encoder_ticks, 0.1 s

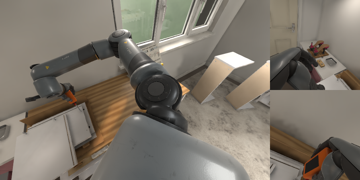R joints 78 63 -81 98 -127 80 -78, 604 -204 1013, 7 1 -100, 74 -67 4, 34, tips 2 22 121, 25 69 124, 6 76 124, -14 68 121. L joints 74 93 -68 138 -136 65 -38, 519 170 1138, 52 -48 -71, -68 -74 0, 49, tips 17 -14 124, 27 -80 125, 6 -80 125, -16 -81 121. Torso joints 729. Base. Head -64 49. Camera 80 -69 1486, 28 -59 -76, -90 -43 0
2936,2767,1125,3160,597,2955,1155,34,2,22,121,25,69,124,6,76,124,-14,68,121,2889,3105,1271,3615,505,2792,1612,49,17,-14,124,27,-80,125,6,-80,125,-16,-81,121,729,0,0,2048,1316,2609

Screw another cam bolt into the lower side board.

2926,2759,1119,3150,592,2947,1161,19,19,56,111,24,50,118,6,63,121,-13,67,121,2890,3099,1270,3607,506,2793,1608,49,17,-14,124,26,-80,125,6,-80,125,-16,-81,121,728,0,0,2048,1317,2609
